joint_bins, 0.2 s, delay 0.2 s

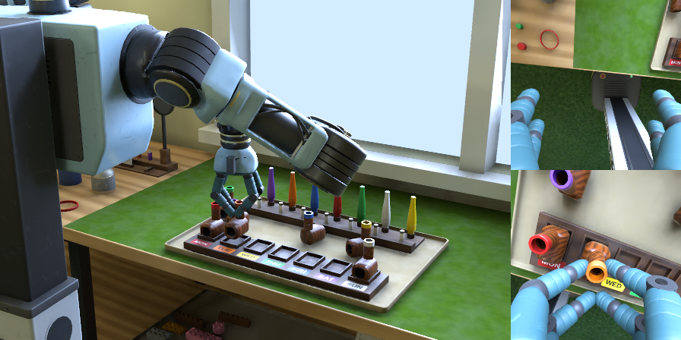R joints 37 45 -58 122 -125 100 -43, 367 -156 880, 0 -1 -100, 27 -96 1, 13, tips 19 -13 131, 19 15 131, -19 6 128, -19 -7 128. L joints 94 61 -76 136 -75 101 -14, 323 182 1087, 0 0 -100, 0 -100 0, 112, tips 19 66 131, 19 -66 131, -19 -66 131, -19 66 131. Torso joints 738. Base. Camera -828 -816 1439, 84 43 -33, 46 -89 -1

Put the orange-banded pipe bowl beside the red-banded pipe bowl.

128 128 128 128 128 128 128 0 128 128 128 128 128 128 128 128 128 128 128 128 128 128 128 128 128 128 128 255 128 128 128 128 128 128 128 128 128 128 128 128 128 128 128 128
